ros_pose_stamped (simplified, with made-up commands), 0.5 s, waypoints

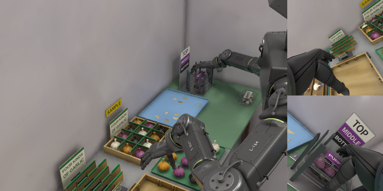R 370 -712 68, 28 -9 -96, 91 -29 29, 81, tips 13 -17 100, 18 95 101, 3 96 102, -11 96 99, -23 93 82. L 436 180 198, 0 0 -100, -100 0 0, 81, tips 13 10 103, 18 -89 104, 3 -90 105, -11 -90 102, -24 -88 86. Base. Camera 264 1099 1033, 20 -83 -52, -98 -22 -3
right_pose: {position: {x: 0.3700, y: -0.7119, z: 0.0677}, orientation: {x: 0.798, y: 0.584, z: 0.089, w: 0.119}}
right_gripper: {position: 0.0806}
right_thumb: {thumb_x: 0.0130, thumb_y: -0.0175, thumb_z: 0.0997}
right_index: {index_x: 0.0180, index_y: 0.0950, index_z: 0.1010}
right_middle: {middle_x: 0.0029, middle_y: 0.0957, middle_z: 0.1023}
right_ring: {ring_x: -0.0109, ring_y: 0.0957, ring_z: 0.0993}
right_little: {little_x: -0.0232, little_y: 0.0926, little_z: 0.0824}
left_pose: {position: {x: 0.4365, y: 0.1802, z: 0.1984}, orientation: {x: 0.707, y: -0.707, z: -0.001, w: 0.001}}
left_gripper: {position: 0.0806}
left_thumb: {thumb_x: 0.0127, thumb_y: 0.0103, thumb_z: 0.1033}
left_index: {index_x: 0.0177, index_y: -0.0890, index_z: 0.1043}
left_middle: {middle_x: 0.0034, middle_y: -0.0895, middle_z: 0.1052}
left_ring: {ring_x: -0.0105, ring_y: -0.0901, ring_z: 0.1021}
left_little: {little_x: -0.0236, little_y: -0.0879, little_z: 0.0857}
base: {forward: 0.0000, left: 0.0000, turn_left: 0.000}

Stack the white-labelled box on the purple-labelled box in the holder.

right_pose: {position: {x: 0.3689, y: -0.7126, z: 0.1423}, orientation: {x: 0.798, y: 0.584, z: 0.089, w: 0.119}}
right_thumb: {thumb_x: 0.0130, thumb_y: -0.0182, thumb_z: 0.0994}
right_index: {index_x: 0.0170, index_y: 0.0943, index_z: 0.1012}
right_middle: {middle_x: 0.0039, middle_y: 0.0948, middle_z: 0.1023}
right_ring: {ring_x: -0.0109, ring_y: 0.0947, ring_z: 0.0994}
right_little: {little_x: -0.0232, little_y: 0.0926, little_z: 0.0827}
left_pose: {position: {x: 0.4367, y: 0.1801, z: 0.1983}, orientation: {x: 0.707, y: -0.707, z: 0.000, w: 0.000}}
